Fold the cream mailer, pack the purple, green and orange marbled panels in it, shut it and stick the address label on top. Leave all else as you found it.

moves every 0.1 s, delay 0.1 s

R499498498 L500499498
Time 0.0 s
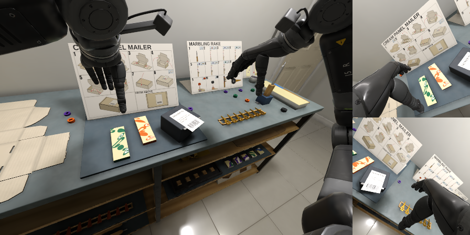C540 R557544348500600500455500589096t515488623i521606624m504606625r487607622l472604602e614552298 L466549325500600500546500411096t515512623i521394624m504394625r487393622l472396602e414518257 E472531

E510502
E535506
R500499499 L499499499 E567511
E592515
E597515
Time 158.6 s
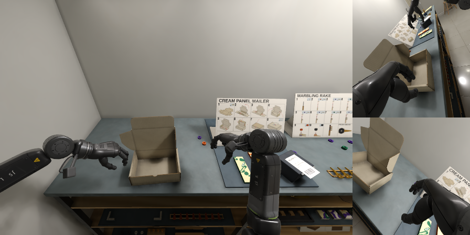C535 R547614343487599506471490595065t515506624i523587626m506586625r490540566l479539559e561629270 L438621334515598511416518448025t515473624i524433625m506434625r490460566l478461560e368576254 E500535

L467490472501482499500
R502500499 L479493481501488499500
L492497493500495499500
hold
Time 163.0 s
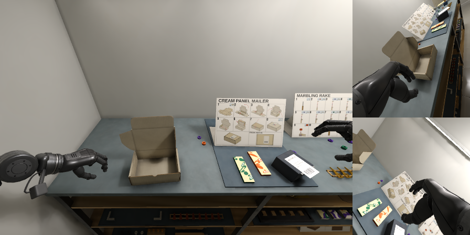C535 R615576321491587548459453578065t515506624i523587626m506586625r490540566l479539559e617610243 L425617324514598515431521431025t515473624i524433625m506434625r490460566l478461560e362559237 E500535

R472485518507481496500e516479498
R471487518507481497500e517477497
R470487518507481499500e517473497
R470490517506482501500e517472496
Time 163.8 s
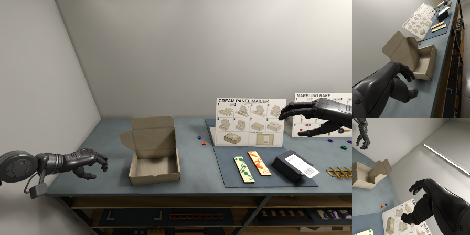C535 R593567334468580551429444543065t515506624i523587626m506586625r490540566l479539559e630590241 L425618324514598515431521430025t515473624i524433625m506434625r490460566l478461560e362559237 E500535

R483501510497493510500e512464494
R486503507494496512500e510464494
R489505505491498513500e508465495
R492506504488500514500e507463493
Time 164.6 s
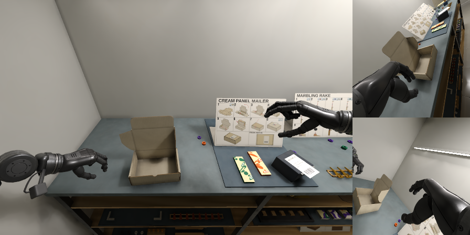C535 R584570338439573532449434555065t515506624i523587626m506586625r490540566l479539559e637561236 L425617324514598515431521431025t515473624i524433625m506434625r490460566l478461560e362559237 E500535

R514504507482514518500
R522505509482518517500e497465493
R531506511483522515500e495462494
R542508513483527513500e493460494
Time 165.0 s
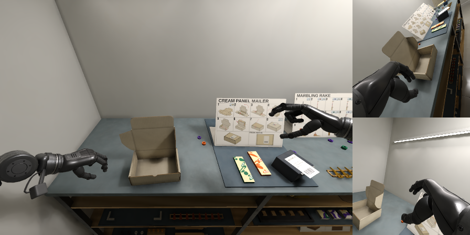C535 R590572340429564529478441577065t515506624i523587626m506586625r490540566l479539559e637548234 L425618324514598515431521430025t515473624i524433625m506434625r490460566l478461560e362559237 E500535

R554510514483532512500e491462494
R568512512483537509500e489462493
R583514506483543505500e487461492
R596514496482548501500e487465490
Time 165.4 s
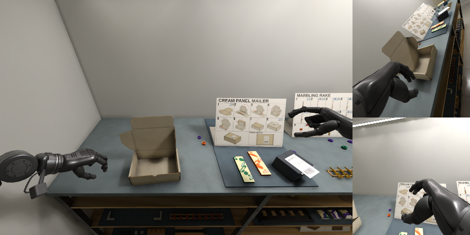C535 R609576345434562543517457589065t515506624i523587626m506586625r490540566l479539559e633533232 L425617324514598515431521430025t515473624i524433625m506434625r490460566l478461560e362559237 E500535

R604514482481550498500e486468489
R601512468480548496500e486473490
R592510456480545495500e487477490
R580508445479542496500e489481490
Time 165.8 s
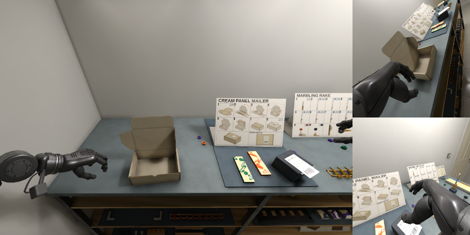C535 R654583338473577558575479563065t515506624i523587626m506586625r490540566l479539559e628520228 L425617324514598515431521430025t515473624i524433625m506434625r490460566l478461560e362559237 E500535

R571505436478541496500e489484489
R559502428478539499500e489484490
R548501421477537501500e489485491
R539499414477536503500e489485492
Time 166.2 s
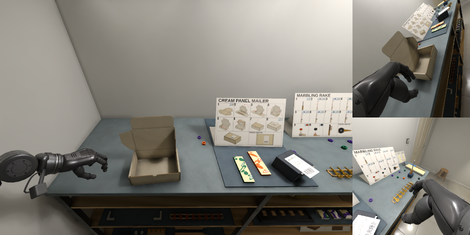C535 R681586311502592540597489520065t515506624i523587626m506586625r490540566l479539559e623513224 L425617324514598515431521431025t515473624i524433625m506434625r490460566l478461560e362559237 E500535

R531499406476536504500e489486493
R526498393474537506500
R521496382473537508500
R519492380475534508500e491489499
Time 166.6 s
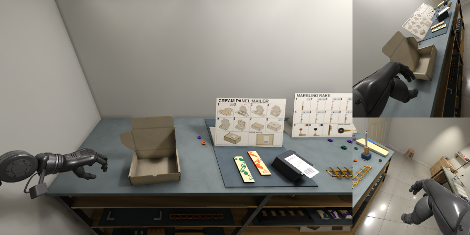C535 R694586270507600506596495474065t515506624i523587626m506586625r490540566l479539559e619507221 L425617324514598515431521431025t515473624i524433625m506434625r490460566l478461560e362559237 E500535

R517488392479527505500e493491504
R516484404481521502500e495493507
R514481417484517500500e498497507
R512477425485514499500e499498508
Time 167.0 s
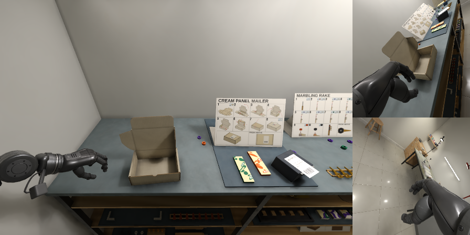C535 R700581228497598478582490443065t515506624i523587626m506586625r490540566l479539559e616503221 L425617324514598515431521431025t515473624i524433625m506434625r490460566l478461560e362559237 E500535

R511473431486512498500e499498508
R508471439487510498500e500498507
R505470445488508497500e500498506
R502469451489507497500e499498506
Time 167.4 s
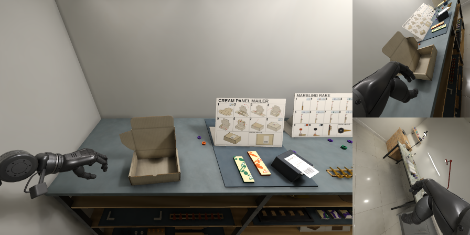C535 R704571200494593463571478433065t515506624i523587626m506586625r490540566l479539559e615503223 L425617325514598515431521431025t515473624i524433625m506434625r490460566l478461560e362559237 E500535

R500470458490506498500e499499505
R499470464491506498500e500499505
R498473470492505498500e500499504
R498477476493504498500e500499503
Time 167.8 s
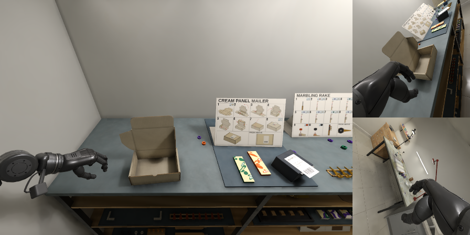C535 R704559183493588452564467431065t515506624i523587626m506586625r490540566l479539559e615502225 L425617325514598515431521431025t515473624i524433625m506434625r490460566l478461560e362559237 E500535

R498480481494504498500e500500503
R498483486496503498500e500499502
R498488491497502499500e500500502
R498492495
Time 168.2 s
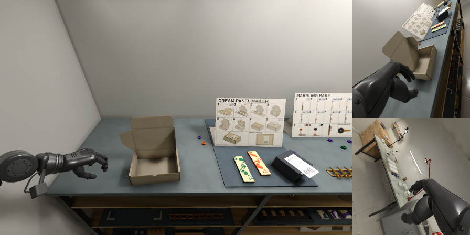C535 R703552175493585447560461430065t515506624i523587626m506586625r490540566l479539559e615501226 L425617325514598515431521431025t515473624i524433625m506434625r490460566l478461560e362559237 E500535

hold
hold
R499499501
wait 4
R498498503
hold
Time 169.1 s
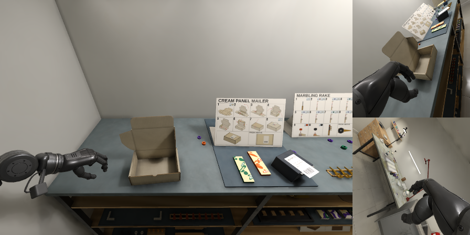C535 R703551174493584446560460431065t515506624i523587626m506586625r490540566l479539559e614501226 L425617325514598515431521431025t515473624i524433625m506434625r490460566l478461560e362559237 E500535

R498498503
hold
hold
hold
B500500502
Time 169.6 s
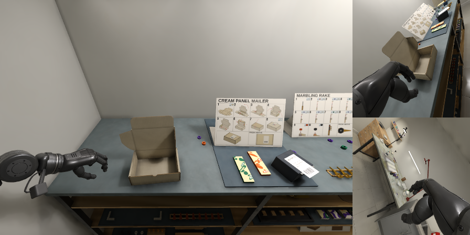C535 R703551174493584446560460431065t515506624i523587626m506586625r490540566l479539559e614501226 L425617325514598515431521431025t515473624i524433625m506434625r490460566l478461560e362559237 E500535

B500499507
B500498515
B500496522
B500495529
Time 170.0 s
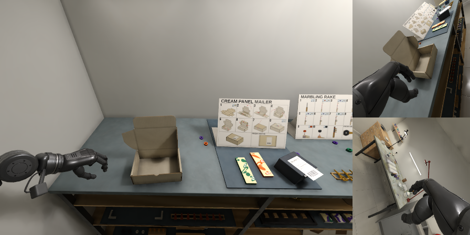C535 R703551174493584446560460431065t515506624i523587626m506586625r490540566l479539559e614501225 L425617325514598515431521431025t515473624i524433625m506434625r490460566l478461560e362559238 E500535

B501494536
B501494544
B501493549
B501492555
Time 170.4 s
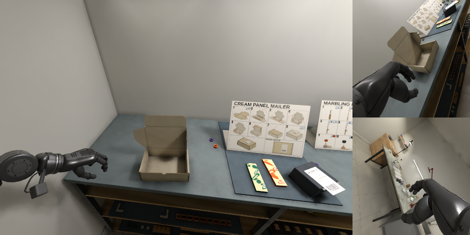C535 R703551175493584446560460431065t515506624i523587626m506586625r490540566l479539559e614501224 L425617325514598515431521431025t515473624i524433625m506434625r490460566l478461560e362559240 E500535

B501490561
B501490567
B501489571
B501489575
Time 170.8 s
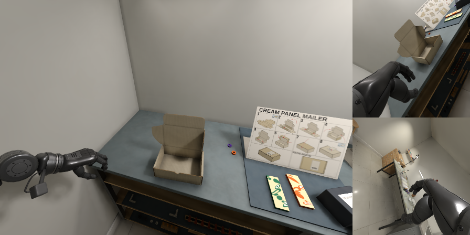C535 R703551175493584446560460431065t515506624i523587626m506586625r490540566l479539559e614501223 L425617325514598515431521431025t515473624i524433625m506434625r490460566l478461560e362559241 E500535

B501488579
B502487583
B502487585
B502487587
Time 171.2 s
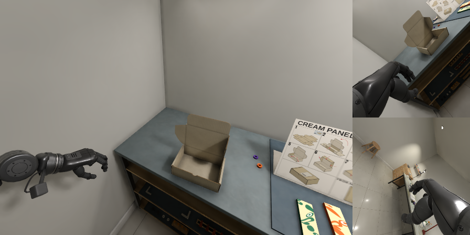C535 R703551175493584446560460431065t515506624i523587626m506586625r490540566l479539559e614501223 L425617325515598515431521431025t515473624i524433625m506434625r490460566l478461560e362559241 E500535

B502487590
B501486589
B501486591
B502486591
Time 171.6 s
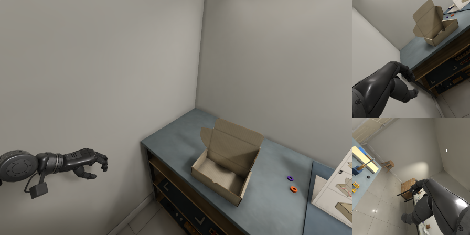C535 R703551175493584446560460431065t515506624i523587626m506586625r490540566l479539559e613501223 L425617325514598515431521430025t515473624i524433625m506434625r490460566l478461560e361559242 E500535

B502487589
B502487587
B501487584
B502487581
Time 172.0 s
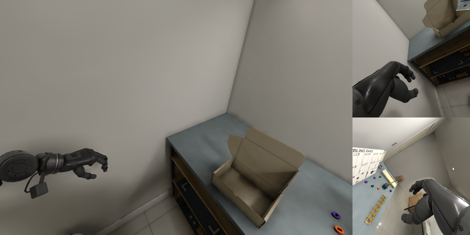C535 R703551175493584446560460431065t515506624i523587626m506586625r490540566l479539559e613501223 L425617325514598515431521431025t515473624i524433625m506434625r490460566l478461560e361560241 E500535

B501488578
B501489576
B501490570
B502490567
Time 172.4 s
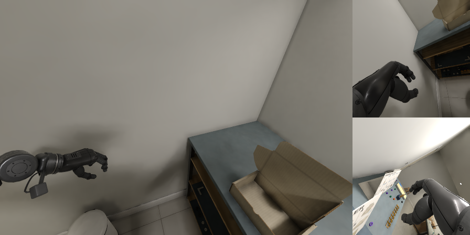C535 R703551175493584446560460431065t515506624i523587626m506586625r490540566l479539559e613501223 L425617325514598515431521431025t515473624i524433625m506434625r490460566l478461560e361559241 E500535

B501490560
B501491555
B501493548
B501494542
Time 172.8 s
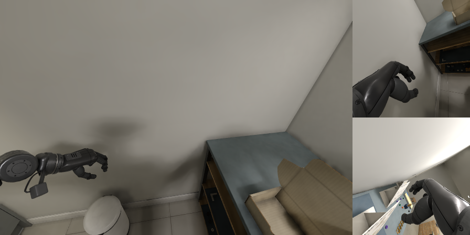C535 R703551175493584446560460431065t515506624i523587626m506586625r490540566l479539559e613501224 L425617325514598515431521431025t515473624i524433625m506434625r490460566l478461560e361559239 E500535

B500495536
B500495529
B500497522
B500498515
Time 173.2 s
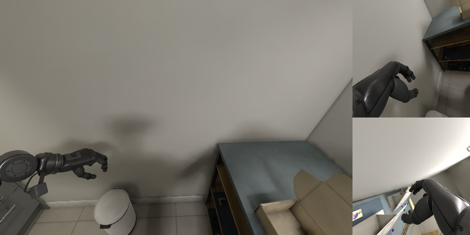C535 R703551174493584446560460431065t515506624i523587626m506586625r490540566l479539559e614501225 L425617325514598515431521430025t515473624i524433625m506434625r490460566l478461560e362559238 E500535

hold
hold
hold
hold
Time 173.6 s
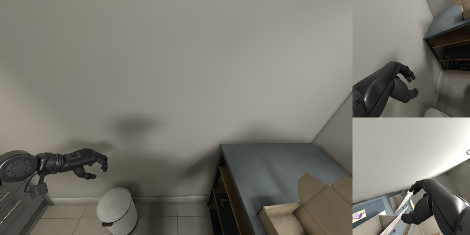C535 R703551174493584446560460431065t515506624i523587626m506586625r490540566l479539559e614501226 L425617324514598515431521431025t515473624i524433625m506434625r490460566l478461560e362559237 E500535

hold
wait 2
Rt500497500i499504500m500493498
Rt500491500i496511500m499474486
Rt500485499i494515499m499463468
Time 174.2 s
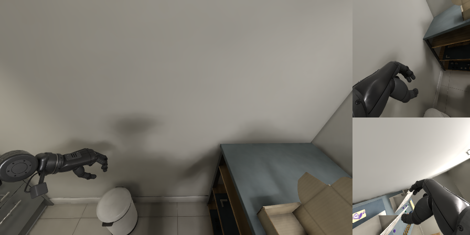C535 R703551174493584446560460431066t515505624i523589626m506582624r490540566l479539559e614501226 L425617325514598515431521431025t515473624i524433625m506434625r490460566l478461560e362559237 E500535

Rt500485499i493514498m500468457
Rm501484465
Rt500496499i498503499
hold
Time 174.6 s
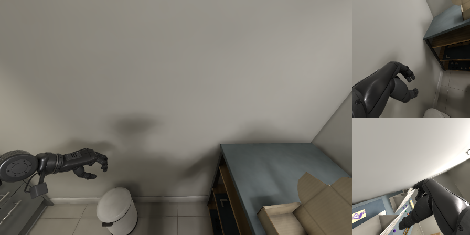C535 R703551174493584446560460431071t515489623i515606624m506544578r490540566l479539559e614501226 L425617325514598515431521431025t515473624i524433625m506434625r490460566l478461560e362559237 E500535

Rm500500498
R499499501 L499501501
R499503501e499505491 L499505501e500504500
R499511502e498513483 L499512501e500511500
R499520502e498522480 L500521501e500519500
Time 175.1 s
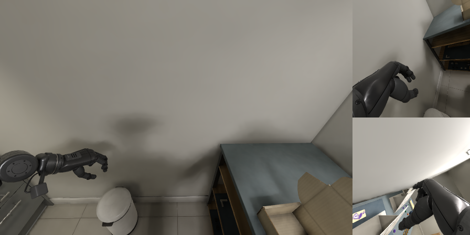C535 R703551174493584446560460431072t515488623i515606624m506544574r490540566l479539559e614501225 L425618324514598515431521431025t515473624i524433625m506434625r490460566l478461560e362559237 E500535

R499525501e499526482 L500527500e500523501
R499528501e500528484 L499530501e500524502
R499525502e500528487 L499528502e500523501
R499523503499500500500e500528489 L499526502e500522501
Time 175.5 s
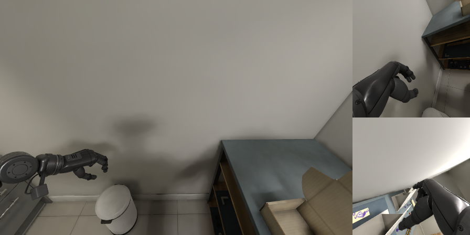C535 R703552174493584446560460431072t515488623i515606624m506544574r490540566l479539559e614502217 L425619323514598515431521431025t515473624i524433625m506434625r490460566l478461560e362559237 E500535

R499520502e499527491 L500523501e500520501
R499520502e499527492 L499522501e500518501
R500522501e499528492 L499523501e500518501
R500522501e500528492 L499523501499500500500e500516502
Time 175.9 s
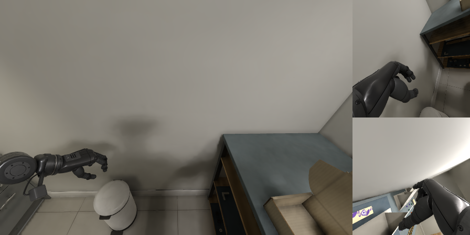C536 R703552171493584445560460431072t515488623i515606624m506544574r490540566l479539559e613502211 L425619321514598515431521431025t515473624i524433625m506434625r490460566l478461560e362558235 E500535

R499521501e499528490 L500521501e500514502
R499518501e498529489 L500519501e500511501
R499514500e498528489 L500513501e500507500
Re499520489 L499505501501500500500
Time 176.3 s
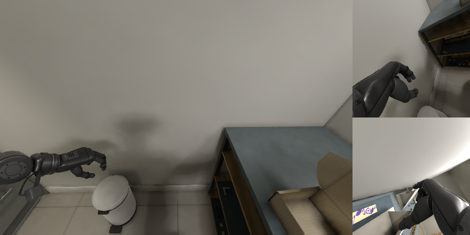C538 R703550168493584446560460431072t515488623i515606624m506544574r490540566l479539559e613504204 L425617318514598514431520430025t515473624i524433625m506434625r490460566l478461560e362554232 E500535

hold
R499498500
hold
hold
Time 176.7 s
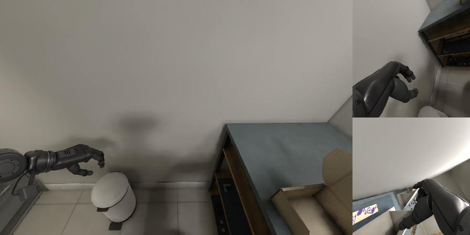C539 R703548166493584446560460431072t515488623i515606624m506544574r490540566l479539559e613505200 L425615316514598515431521431025t515473624i524433625m506434625r490460566l478461560e362551230 E500535

hold
R506518509499496505500t500510502i500495502
R513537516497491510500t500516502i500489502
R518551521496488513500t500515501i500489501
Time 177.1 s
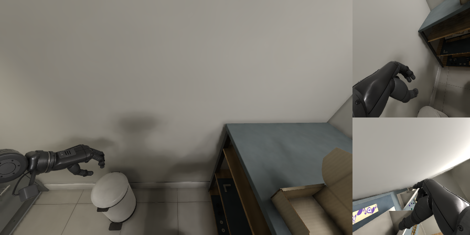C539 R703550167492583445562461432069t515490623i515605624m506544574r490540566l479539559e614506200 L425615316514598515431521431025t515473624i524433625m506434625r490460566l478461560e362551230 E500535

R518550519495488513500t500510500i500488500
R515551515495489513500t501500500i500498500
R512552512495489513500t500511500i500488501m500500498r500500499l500500499
R508553507495490513500t500502500i500496500m500499500r500500501l500499500
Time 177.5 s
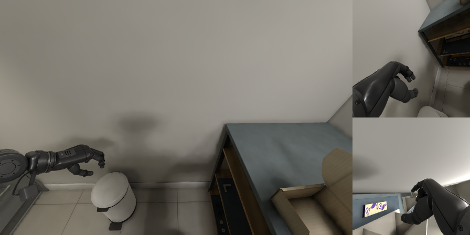C539 R710570173487578439578470445047t515505625i515591626m506544574r490540566l479539559e622515204 L425615316514598515431521431025t515473624i524433625m506434625r490460566l478461560e362551230 E500535

R505552503495490512500t500507500i500493500m500500499r500500499l500500499
R503552498495491512500t500496499i500503499m500500501r500500501l500500501
R501553494495491512500
R498551489495492512500
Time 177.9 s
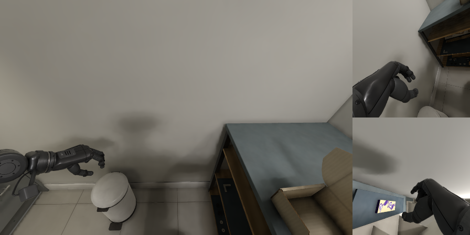C539 R712591174482571432589481458039t515510625i515584626m506544573r490540565l479539559e628526206 L425615316514598515431521431025t515473624i524433625m506434625r490460566l478461560e362551230 E500535

R495549486495492511500t500499500
R493548482494492511500
R492544481495493510500
R494528487497496507500
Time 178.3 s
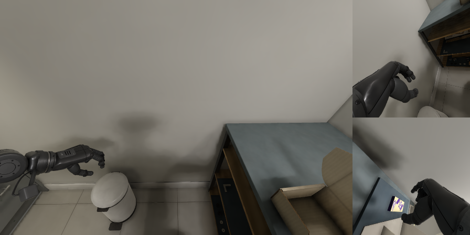C539 R711611168479563425595493468044t515507624i515587625m506544574r490540566l478539560e632537209 L425615316514598515431521431025t515473624i524433625m506434625r490460566l478461560e362551230 E500535

R497510495
hold
hold
hold
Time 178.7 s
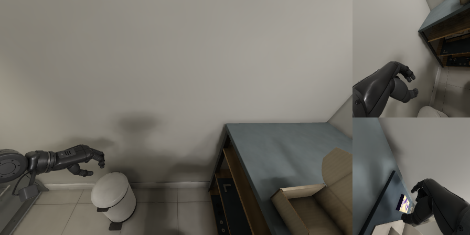C539 R710619164478559423596499472044t515507624i515587625m506544574r490540566l478539560e634542210 L425615316514598515431521431025t515473624i524433625m506434625r490460566l478461560e362551230 E500535

hold
R499504489499499500500
R498509478499497500500
R497512472500497500500
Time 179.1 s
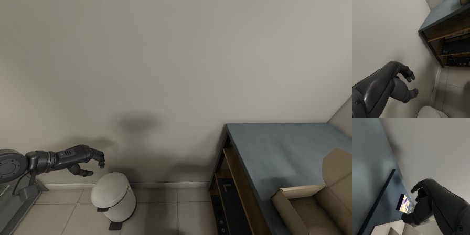C539 R710620162479559422596499472044t515507624i515587625m506544574r490540566l478539560e634542210 L425615316514598515431521431025t515473624i524433625m506434625r490460566l478461560e362551230 E500535

R497511475501497500500
R498511480500498500500
R499509485500498500500
R500505492
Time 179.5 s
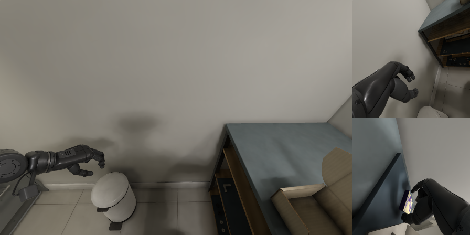C539 R709625152481559422597499476044t515507624i515587625m506544574r490540566l478539560e634546209 L425615316514598515431521431025t515473624i524433625m506434625r490460566l478461560e362551231 E500535

R499501497500499499500
hold
hold
hold
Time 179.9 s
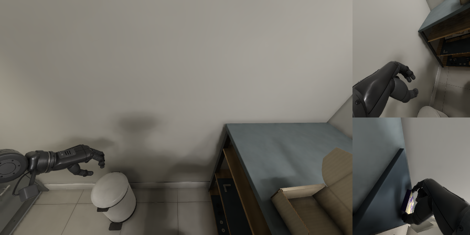C539 R709626150482559421597498477043t514507624i515587625m506544574r490540566l478539560e635547209 L425615316514598515431521431025t515473624i524433625m506434625r490460566l478461560e362551230 E500535

Rt501505500i500494500
R499498501
Rt501505500i500494500
Rt501504500i500495500
Rt501504500i500495500
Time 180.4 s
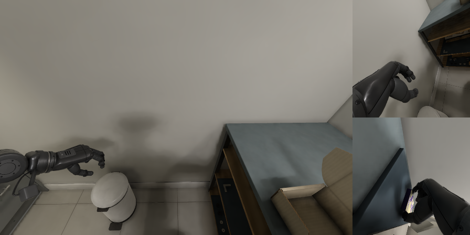C539 R709626150482559421597498477036t515511624i515581625m506544574r490540566l478539560e635547209 L425615316514598515431521431025t515473624i524433625m506434625r490460566l478461560e362551230 E500535

Ri500495500
Rt501499500i500495500
Rt500505500r500500499l500500499
Rt501515499i501487498m500500497r500500497l500500497
Rt502525496i502479495l501500497
Rt502525495i502477494m500500497r500500497
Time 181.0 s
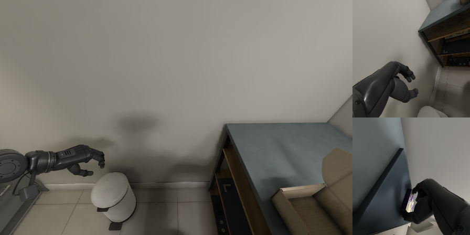C539 R709626150482559421597498477032t514513624i515576625m506544573r490540565l478539559e634547209 L425615316514598515431521431025t515473624i524433625m506434625r490460566l478461560e362551230 E500535

Rt502526495i503475494m500500497r500500497l501501498
Rm500500497l501501498
Rm500500497r500500497l500500498
Rm500500497r500500497l500500498
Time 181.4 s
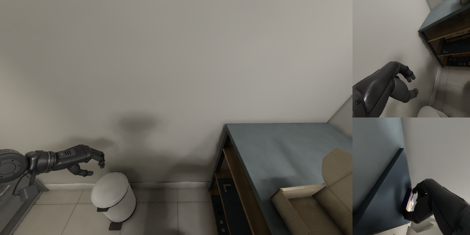C539 R709626150482559421597498477030t515515624i515576625m506544569r490540562l479540556e635547209 L425615316514598515431521431025t515473624i524433625m506434625r490460566l478461560e362551230 E500535

hold
R499498508m500500497r500501497l500501498
R499498520
R499497530m500501497l500501498
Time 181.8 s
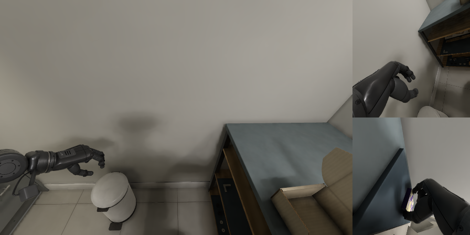C539 R709626151482559421597498477030t515515624i516576625m506544566r490540559l479540554e635547209 L425615316514598515431521431025t515473624i524433625m506434625r490460566l478461560e362551230 E500535

R499497534
R498497535501500500500r500501499l500501499
R498497537504500499500
R498497539507500498500
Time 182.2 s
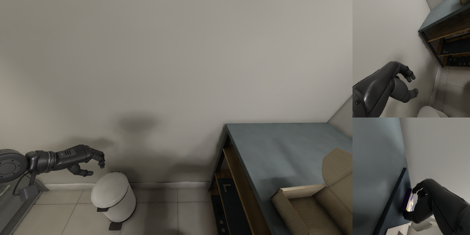C539 R709626163483560422597498477031t515515624i516576625m506545563r490541557l478541551e635544211 L425615316514598515431521430025t515473624i524433625m506434625r490460566l478461560e362551230 E500535

R497497540510500498500r499501499
R496497542513500497500
R496496542516500497500
R495497541517500496500
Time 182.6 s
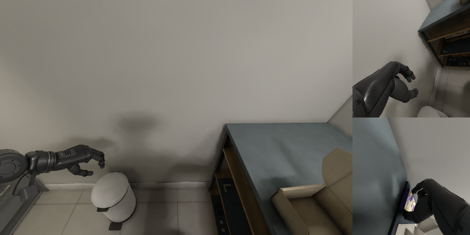C539 R709625179485569430597498477031t515515624i516576625m506545563r490542556l478542551e633539210 L425615316514598515431521431025t515473624i524433625m506434625r490460566l478461560e362551230 E500535

R495498539518500496500
R494498537519500496500
R494498536520500496500
R494499533520499495500
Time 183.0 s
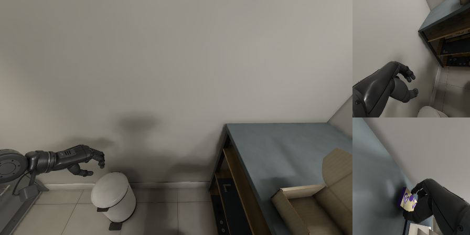C539 R707625195489585448597498477030t514515624i516575625m506545563r490542556l478542551e631534205 L425615316514598515431521431025t515473624i524433625m506434625r490460566l478461560e362551230 E500535

R494500531520499495500
R493500530520500496500
R493501530520500496500
R493501528520500496500
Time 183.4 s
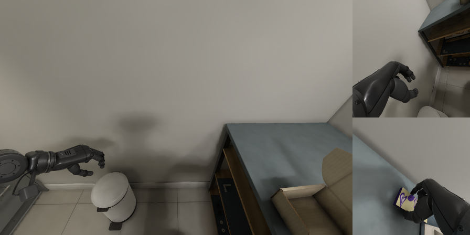C539 R705626208495596473597498477029t514515624i516574625m506545563r490542556l478542551e628531199 L425615316514598515431521431025t515473624i524433625m506434625r490460566l478461560e362551230 E500535

R493501528520500495500t504525495r500501500
R494501522516500496500
R496500513
hold
